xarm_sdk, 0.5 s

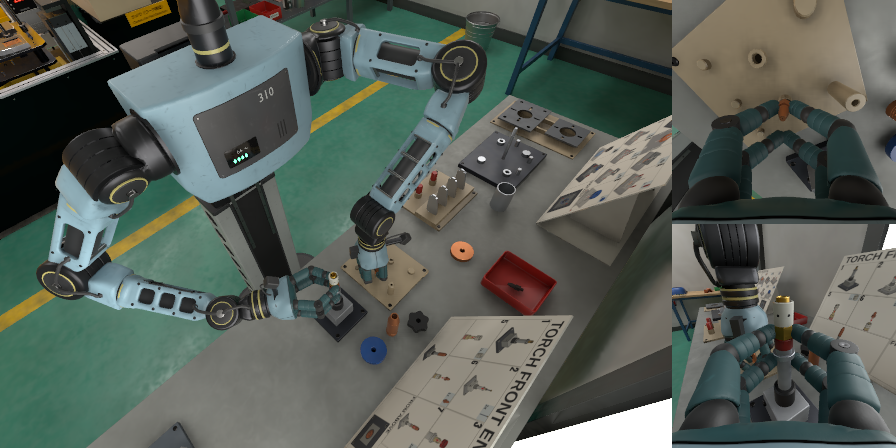R 357 -49 139, 53 85 1, 85 -53 -1, 10, tips 18 -14 131, 19 13 130, -19 13 131, -19 -13 131. L 348 78 31, 0 0 -100, 86 -51 0, 6, tips 19 11 130, 19 -11 131, -19 -5 128, -19 4 128. Base. Camera 621 -243 782, -47 39 -79, 70 72 -6
right.set_servo_cartesian([356.5, -48.9, 138.8, -55.1, -89.4, -66.8])
right.set_gripper_position(76)
right.move_thumb(18.5, -13.6, 130.6)
right.move_index(18.6, 12.6, 130.4)
right.move_middle(-18.6, 13.4, 130.6)
right.move_ring(-18.6, -13.3, 130.6)
left.set_servo_cartesian([348.4, 78.4, 31.4, -179.9, -0.1, 59.7])
left.set_gripper_position(47)
left.move_thumb(18.8, 11.3, 129.7)
left.move_index(18.6, -11.1, 130.6)
left.move_middle(-18.6, -5.3, 127.6)
left.move_ring(-18.6, 4.5, 127.7)
base.move(0.0, 0.0, 0.0)

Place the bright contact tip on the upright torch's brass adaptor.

right.set_servo_cartesian([355.4, -50.0, 139.1, -98.4, -89.9, -23.6])
right.set_gripper_position(0)
right.move_thumb(18.6, 8.8, 120.3)
right.move_index(18.6, -26.4, 100.4)
right.move_middle(-18.6, -27.2, 100.4)
right.move_ring(-18.6, 28.5, 94.0)
left.set_servo_cartesian([348.5, 78.5, 62.8, -179.9, -0.1, 60.4])
left.set_gripper_position(0)
left.move_thumb(18.8, -14.8, 115.2)
left.move_index(18.6, 25.9, 103.1)
left.move_middle(-18.6, 24.2, 106.1)
left.move_ring(-18.6, -25.1, 105.2)
base.move(0.0, 0.1, 0.0)
